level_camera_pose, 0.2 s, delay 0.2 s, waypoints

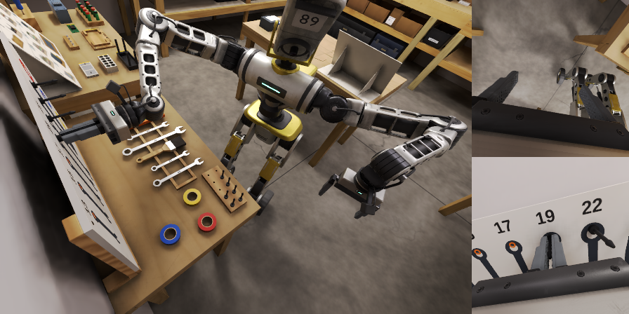R -331 422 337, -77 0 -64, -64 0 77, 7. L 413 549 279, 0 100 0, -82 0 58, 110. Base. Camera 760, 12 79 60, 99 -16 0
R417606334423500436436500577007 L603637320500600500418500558110 B500500500

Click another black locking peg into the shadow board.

R418606334423500436436500577022 B499500499
